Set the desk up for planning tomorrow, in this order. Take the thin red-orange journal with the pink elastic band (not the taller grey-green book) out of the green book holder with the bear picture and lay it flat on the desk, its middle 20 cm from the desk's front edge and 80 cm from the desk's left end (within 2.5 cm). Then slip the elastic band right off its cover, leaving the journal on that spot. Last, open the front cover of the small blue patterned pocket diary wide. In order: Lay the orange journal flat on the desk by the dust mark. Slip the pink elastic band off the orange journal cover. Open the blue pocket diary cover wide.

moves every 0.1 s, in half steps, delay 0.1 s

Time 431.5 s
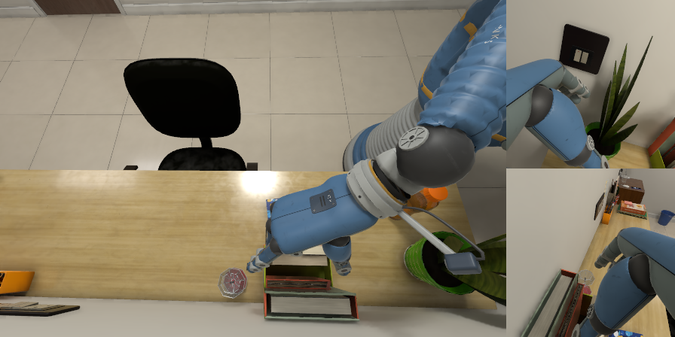C568 R519631247499592461400500502110t527482696i527667697m511570620r481565607e616544363 L646614289434567466461508592153t526517696i537333699m507332700r478331694e726499293

R512556471
R508554481502500501500
R504550493
R504546498
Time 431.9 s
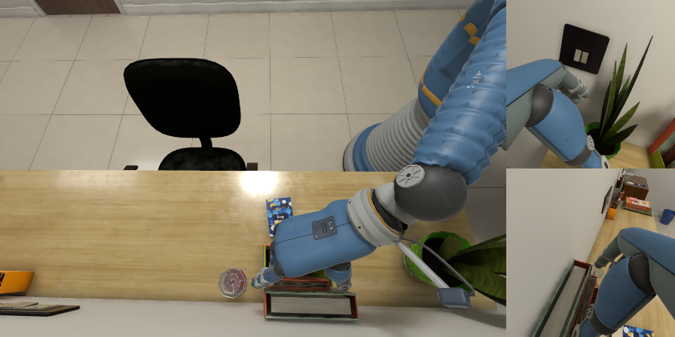C568 R520642240500593463400501502110t527482696i527667697m511570620r481565607e613561358 L646614289434567466461508592153t526517696i537333699m507332700r478331694e726498293

R503540503
R505532504500500500500
R503520505
hold
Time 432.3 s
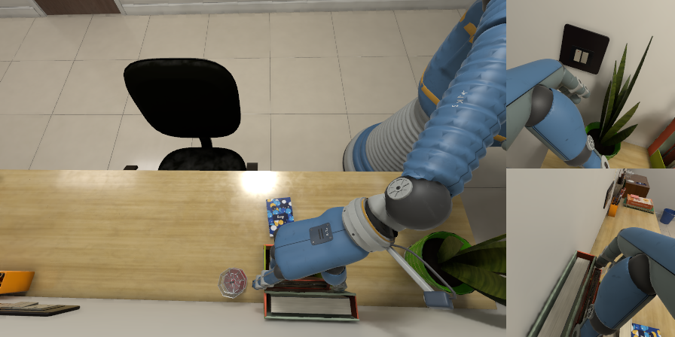C568 R521648239500593464400500501110t526482696i527667697m511570620r481565607e613564358 L646614289434567466461508592153t526517696i537333699m507332700r478331694e726498293

hold
hold
hold
R504496508t501505502i500495502
R504496511500500503500
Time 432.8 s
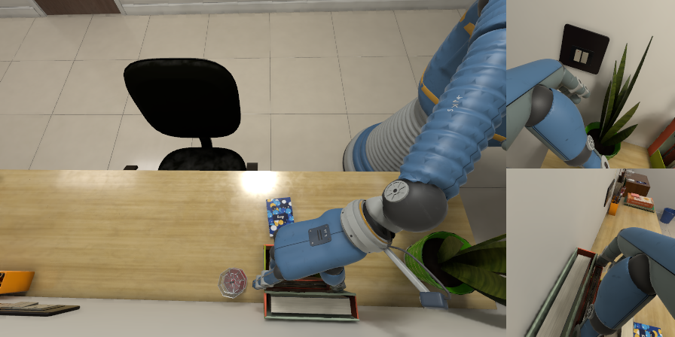C568 R521650239500593464400501501110t526482696i527667697m511570620r481565607e613565357 L646614289434567466461508592153t526517696i537333699m507332700r478331694e726498293

R505494512t501500500
Rt500503501i499498501m500500499r500500499
Rt500510503i500493502m500500495r500500496
Rt500516504i500487503m500499495r500500495
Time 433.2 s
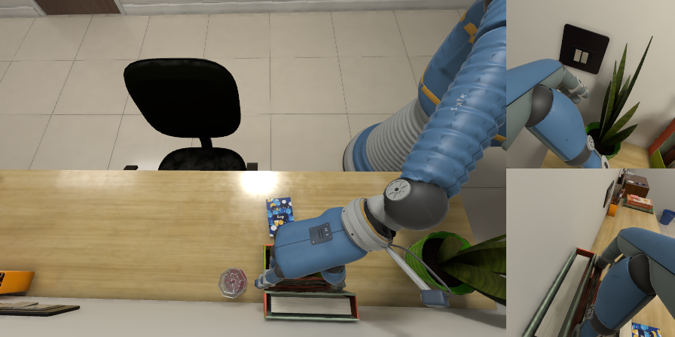C568 R521650240499593464400500501106t527484697i527662699m511570620r481565607e614563357 L646614289434567466461508592153t526517696i537333699m507332700r478331694e726498293

R502496507t499515504i500486504m500499495r500500495
Rt499518504i500482504m500500495r500500495
Ri500482504m500500495r500500495
Rm500500495r500501495
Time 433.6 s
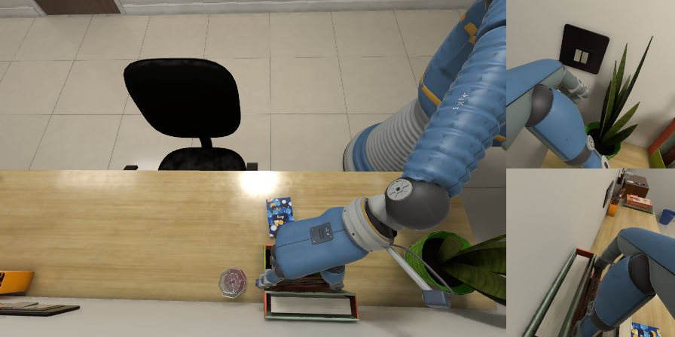C568 R521649240499593464400500502102t527487698i527660700m511569613r481565600e614563357 L646614289434567466461508592153t526517696i537333699m507332700r478331694e726498293

Rm500500495r500501496
Ri500484503m500500495r500501496
Rm500500495r500501496
hold
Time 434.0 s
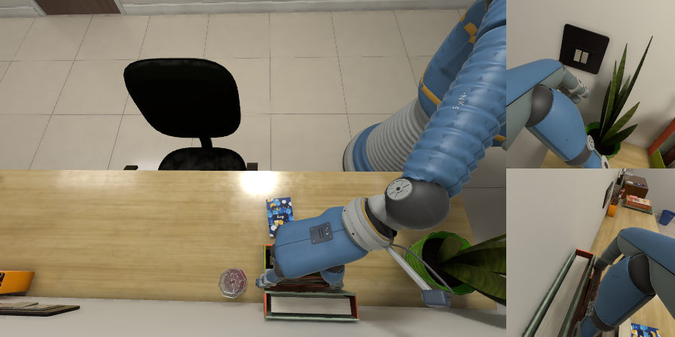C568 R521649240499593464400499502102t527486697i527659700m511570606r481566594e614563357 L646614289434567466461508592153t526517696i537333699m507332700r478331694e726498293

Ri500485503m500502497r500502498
hold
R506500505i500486503m500502498r500502498
R506486505
